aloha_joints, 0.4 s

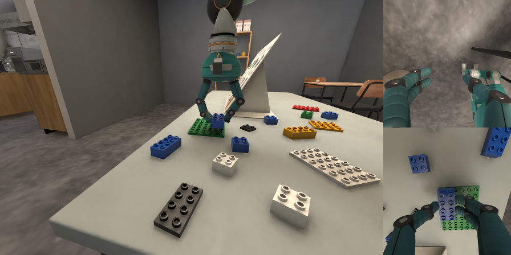R joints -22 144 42 109 116 -56 -5, 472 -253 48, -1 0 -100, 60 80 -1, 27, tips 0 -23 145, 12 21 147, -12 21 147. L joints 136 125 -83 132 -66 100 -52, 331 391 195, 0 0 -100, 0 -100 0, 60, tips 0 39 145, 12 -38 147, -12 -38 147. Torso joints 309. Base. Camera 171 -39 151, 85 -39 -35, -42 -91 0
[2.377, 2.175, -1.444, 2.295, -1.159, 1.752, -0.908, 0.48, 0.000, 0.039, 0.145, 0.012, -0.038, 0.147, -0.012, -0.038, 0.147, -0.390, 2.519, 0.725, 1.903, 2.031, -0.984, -0.088, 0.21, 0.000, -0.023, 0.145, 0.012, 0.021, 0.147, -0.012, 0.021, 0.147, 0.309, 0.000, 0.000, 0.000]

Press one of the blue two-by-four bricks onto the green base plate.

[2.377, 2.175, -1.444, 2.295, -1.158, 1.752, -0.908, 0.48, 0.000, 0.039, 0.145, 0.012, -0.039, 0.147, -0.012, -0.039, 0.147, -0.388, 2.511, 0.720, 1.911, 2.021, -0.974, -0.087, 0.10, 0.000, -0.010, 0.141, 0.012, 0.011, 0.144, -0.012, 0.011, 0.144, 0.309, 0.000, 0.000, 0.000]
